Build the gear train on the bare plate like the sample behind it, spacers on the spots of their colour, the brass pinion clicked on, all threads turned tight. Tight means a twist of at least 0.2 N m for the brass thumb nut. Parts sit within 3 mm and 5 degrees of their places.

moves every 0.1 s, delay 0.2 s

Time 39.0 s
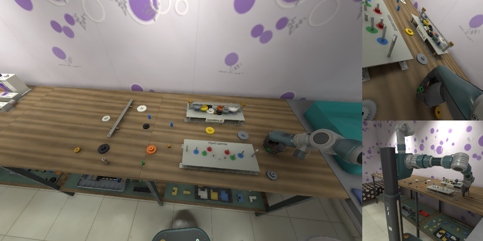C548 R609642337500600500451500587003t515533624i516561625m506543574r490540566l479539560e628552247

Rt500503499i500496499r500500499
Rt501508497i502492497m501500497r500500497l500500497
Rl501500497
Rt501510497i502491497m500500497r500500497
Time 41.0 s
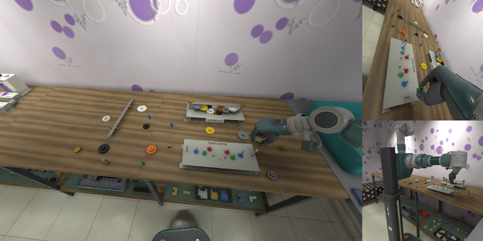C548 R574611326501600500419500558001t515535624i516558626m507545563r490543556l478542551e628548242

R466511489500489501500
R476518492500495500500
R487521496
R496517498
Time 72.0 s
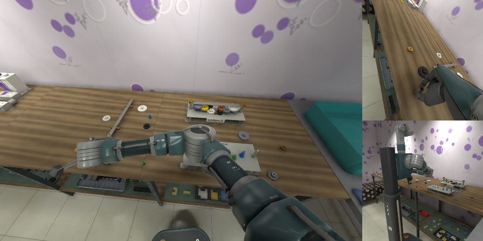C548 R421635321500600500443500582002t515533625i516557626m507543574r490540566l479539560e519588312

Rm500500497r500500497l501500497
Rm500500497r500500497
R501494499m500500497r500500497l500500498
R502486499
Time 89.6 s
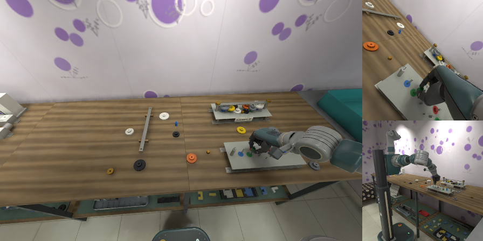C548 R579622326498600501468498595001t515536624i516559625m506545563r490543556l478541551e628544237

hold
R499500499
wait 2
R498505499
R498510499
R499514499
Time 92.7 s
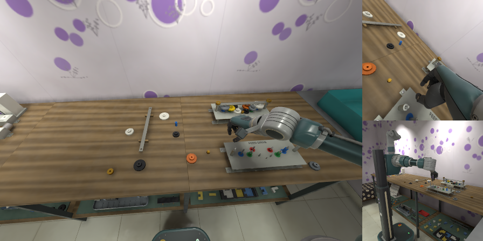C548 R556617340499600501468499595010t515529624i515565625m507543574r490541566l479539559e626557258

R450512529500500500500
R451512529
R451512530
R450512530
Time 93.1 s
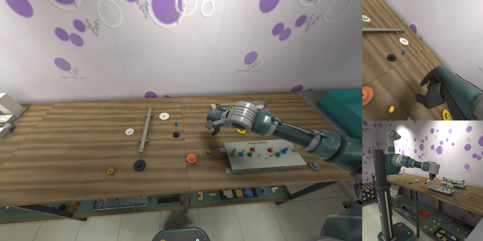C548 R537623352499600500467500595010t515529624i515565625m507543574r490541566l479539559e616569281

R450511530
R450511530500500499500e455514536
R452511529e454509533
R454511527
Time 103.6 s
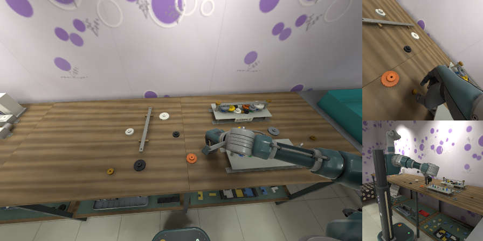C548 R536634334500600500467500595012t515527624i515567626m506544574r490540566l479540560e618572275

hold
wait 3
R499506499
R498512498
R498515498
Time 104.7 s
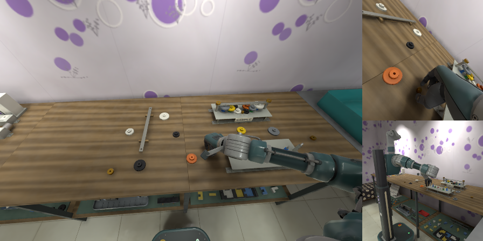C548 R536641334500600500467500595011t515529624i515565626m506544574r490540566l479540560e618575275

Rt500504500i501494500
R499500499t500504500i501494500
Rt500502500
Rt500504498i500495498r500500499
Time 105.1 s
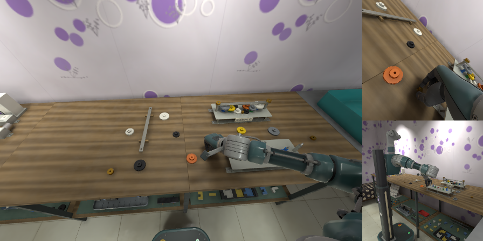C548 R536642334500600500467500595003t515533625i516559626m506544574r490540566l479540560e618576275

Rt501508497i501492497m500500497r500500497l500500498
Rt501511496i501491496
Ri502491497m500500497r500500497l501500497
Rm500500497r500500497
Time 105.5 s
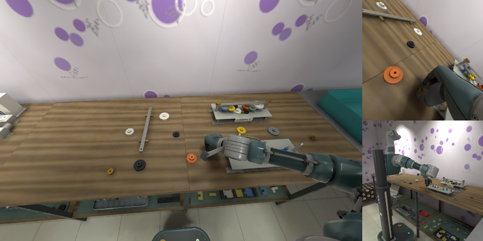C548 R536642334500600500467500595001t515534624i516557625m506544573r490540565l479540559e617576275

R499494499t501505499i501495499m500500497l500500498
R499486499t500504500i500496499m500500497r500500497l500500498
R499473499m500500497r500501498
R500459499m500500499l500501499
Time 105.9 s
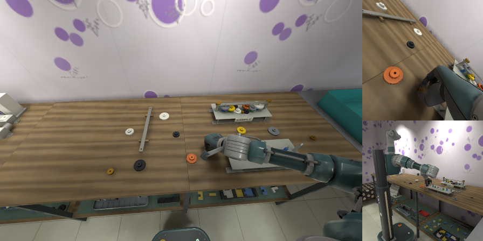C548 R536639334500600500467500594001t515534624i516558626m506544569r491540561l479540555e618575275

R500449499t501505498
R501444498e506475499
R512452496
R531467492
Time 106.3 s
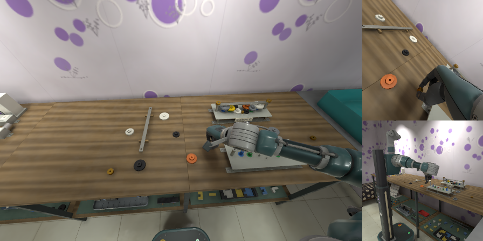C548 R536624334500600500467500595001t515534624i516558626m506544567r491541560l479541554e619570275

R548484488t501505499i501494498
R555493487i501495498
R555498487t500504499
R555500488t500505499i500496499r499500500
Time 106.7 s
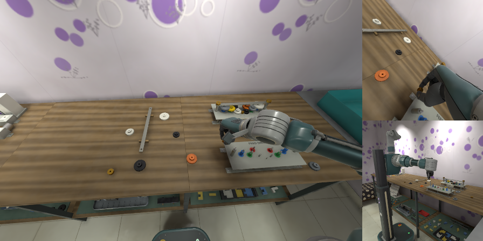C548 R550612331500600500468500595001t515534624i516557626m506544567r491541560l479541554e625559264

R555501488
R555501487t501505499
R554502487e495478460
R553505488e495483465
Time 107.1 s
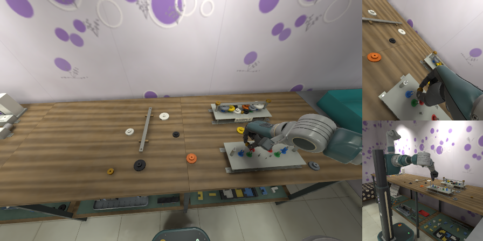C548 R573612327500600500468500595001t515534624i516558626m506544567r490541560l479541554e628547241

R544514490
R530525493
R515531496i501494498
R505527499t500504499i501495499
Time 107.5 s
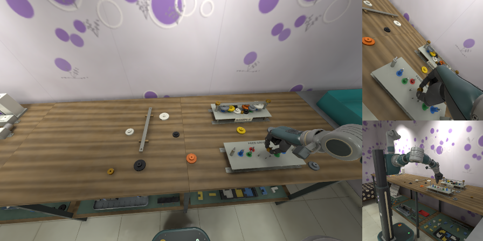C548 R592616322500600500468500595001t516534624i516558626m506544567r490541560l479541554e627539228

R500518500
hold
R498502499
hold
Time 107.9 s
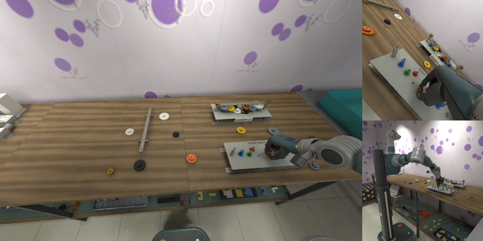C548 R595626322500600500468500595001t515534624i516558626m506544567r490541560l479541555e627540230

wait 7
R499501499502500500500
R498502499503500501500
R498503498503500501500
R498503499503500501500
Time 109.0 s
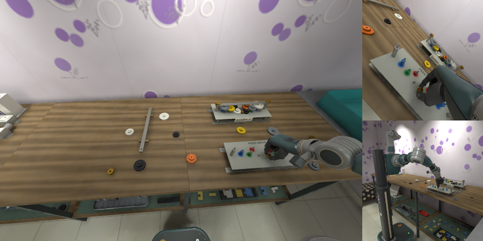C548 R595627322500600502468498595001t515534624i516558626m506544567r490541560l479541555e627540230

R499504499
R499505499
hold
Rt501505499i501494498
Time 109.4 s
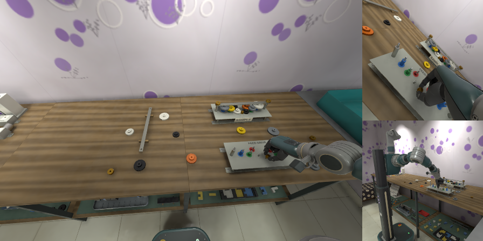C548 R595628322498600505468495595001t515534624i516558626m506544567r490541560l479541555e627540229

R498500500t501504499i501495498
hold
hold
Ri500496499
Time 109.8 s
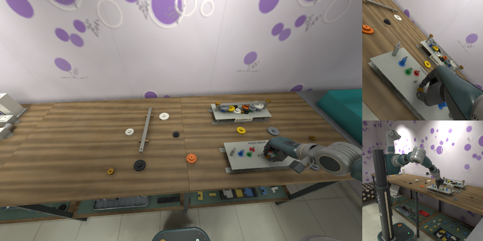C548 R595629321499600505468495594001t515534625i516557626m506544567r490541560l479541555e627540230

hold
hold
hold
R499502500
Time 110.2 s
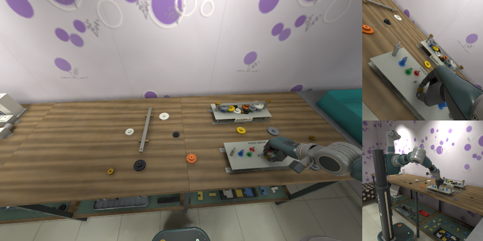C548 R595629322499600505468495594001t516534625i516558626m506544567r490541560l479541555e627540230

R499505500t500504499i500497499
R498505499t500501500i500499500
R499504499t500499500i500501500
Rt500499500i500501500
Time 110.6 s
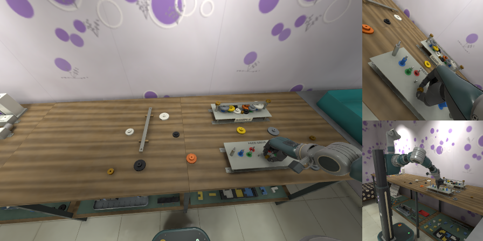C548 R595630322498600505468495594002t516534625i516557626m506544567r490541560l479541555e627540230

Rt500498500i500502500
Rt500497500i500503500
Rt500495500i499507500m500500501r500500501l500500501
Ri499507500m500500502r500500502l500500502
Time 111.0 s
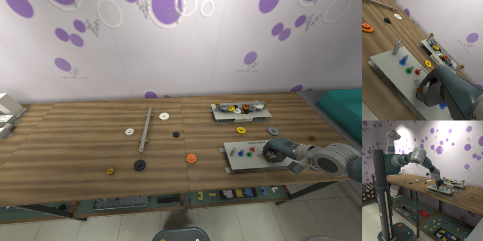C548 R595631322498600505468495595004t516532625i516559626m506544568r490541560l479541555e627540231

Rm500500502r500501503
Rm500500502r500501503l500500502
Rm500500502r500500502
Rm500500502r500500502l500500501
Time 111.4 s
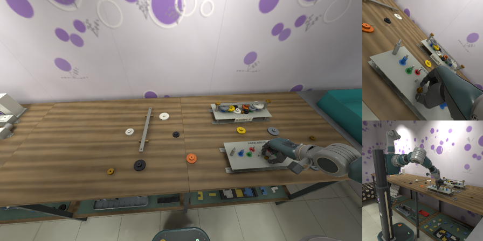C548 R595631322499600505468495595012t516528625i515566626m506544569r490541562l478541556e627540231

R497500500m500500502l500500501
Rt499500500m500500502r500500502
Rm500500502r500499501
Rm500500502r500499501l501499501
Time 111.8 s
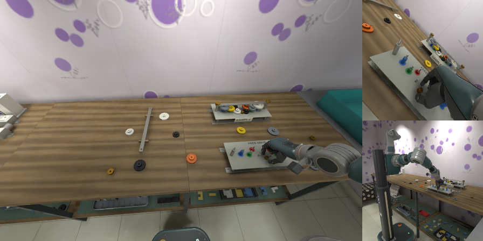C548 R595631322499600505468495594013t516527625i515567626m506544572r490541564l478541558e627541231

Rr500499501
hold
R498496499
R498489499l500499501
R500485496499500499500
R503486490497500499500
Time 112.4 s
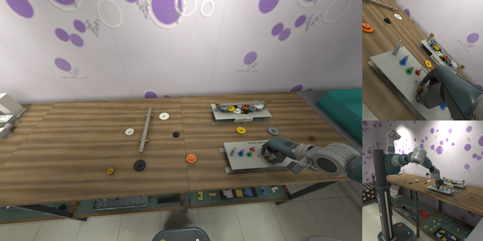C548 R595630322498600505468495595013t515527625i515567626m507544574r490540566l479540559e627540230

R503493486496500499500
R503500488
R501506493
R500508497499500499500
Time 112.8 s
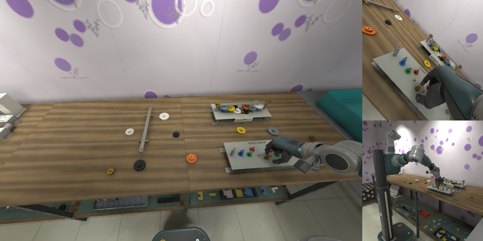C548 R596625318500600501468499595013t515527625i515567626m507544574r490540566l478539560e626537226

R499508499
R499510499
R500512498499500500500
R500515498i500501500
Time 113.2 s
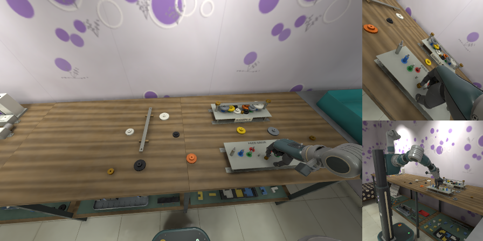C548 R597627317500600501468499595012t515527625i515566626m507544574r490540566l478539560e626537227

R500516497
hold
Ri499504501
R500514496
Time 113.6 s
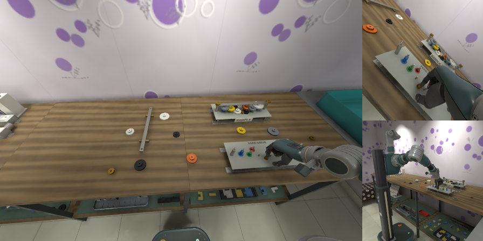C547 R597628318499600503468497595011t515527625i515564624m507544574r490540566l478539560e627537228

Ri499505502
hold
Ri499506503
R500513496
R500506496i499507503
R500499496
R500492498
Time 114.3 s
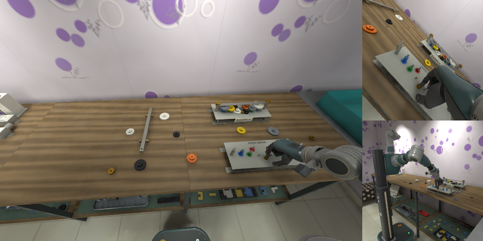C547 R597627318499600504468496595012t515527625i515564625m507544574r490540566l478539560e627537228

R499487500i500504501e499500493
R497488501i500499499
R497495499i500496499
hold
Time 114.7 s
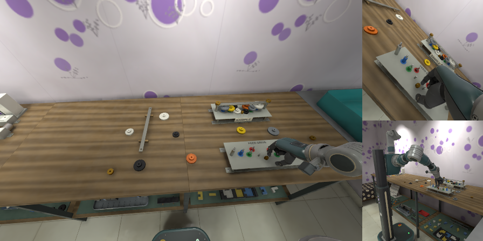C548 R597624317500600500468499595015t515527625i515571627m507544574r490540566l478539560e625536225

Ri500498499
hold
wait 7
R498490500
R498479500
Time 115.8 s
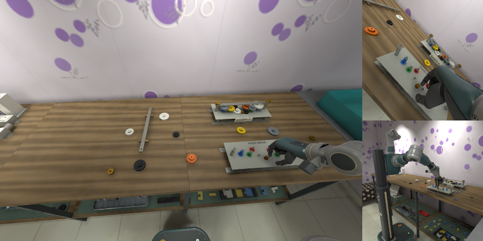C548 R597623317500600500468500595013t515527625i515566625m507544574r490540566l478539560e626536225

R497463500
R492456501t500497500i500503500
R474466506
R455485512
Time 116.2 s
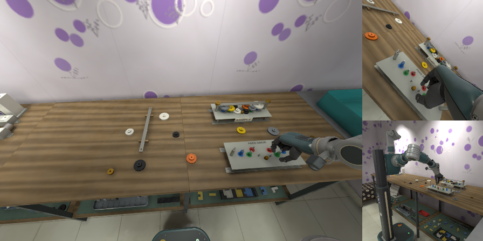C548 R596613317500600500468500595013t515527625i515566625m507544574r490540566l478539560e625535222

R443502517
R442508519
R442510517
R442510516
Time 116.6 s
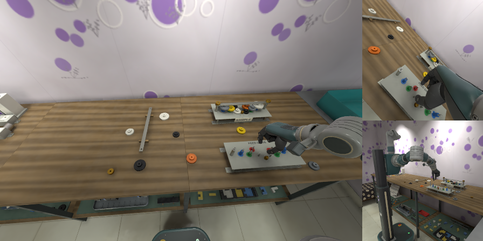C548 R579608322500600500468500595017t515524625i515569625m507544574r490540566l478539560e626537228

R442510516
R442510517
R443510517
R442510516e477539562
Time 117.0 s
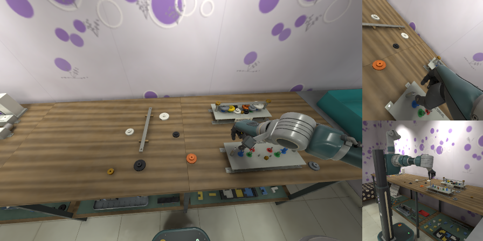C548 R556612329500600500468500595017t515524625i515569625m507544574r490540566l478539560e628552250

R442510516e471535560
R442510516e465533557
R443511515e460531552
R443510515
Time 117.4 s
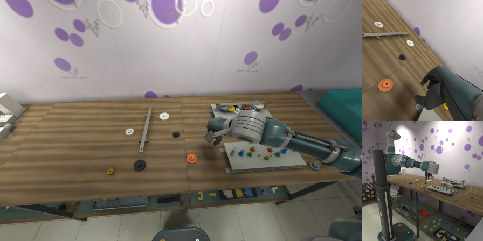C548 R531617337500600500468500595017t515524625i515569625m507544574r490540566l478539560e615572281

R443510516
R443510516
R443510516500500500500
R443510515e448513531
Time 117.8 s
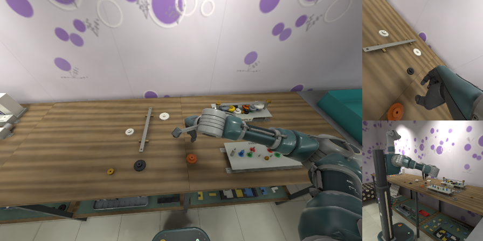C548 R511621343500600500467500595017t515524625i515569625m507544574r490540566l478539560e602580296

R443510515e448510527
R443510516e447508523
R443510516e446507519
R443509516
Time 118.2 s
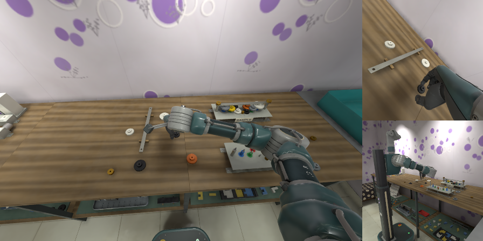C548 R488625349501600500467501595017t515524625i515569625m507544574r490540566l478539560e580586309

R443510516
R443510516
R443510516
R444510516e443496502
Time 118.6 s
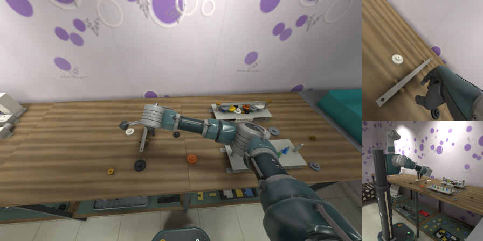C548 R466629356501600500468501595017t515524625i515569625m507544574r490540566l478539560e558588315

R446510515e444492500
R450509513500500501500e448483501
R461507510e459480501
R474504508e471481501
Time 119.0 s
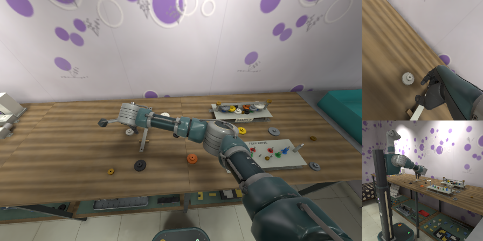C548 R444633363501600500467501595017t515524625i515569625m507544574r490540566l478539560e535587316

R488501504e486490500
R496500501e495496500
hold
hold
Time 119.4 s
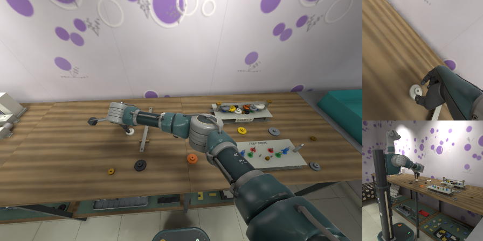C548 R434635365500600500467500595017t515524625i515569625m507544574r490540566l478539560e522580317

hold
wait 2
R502499499
hold
hold
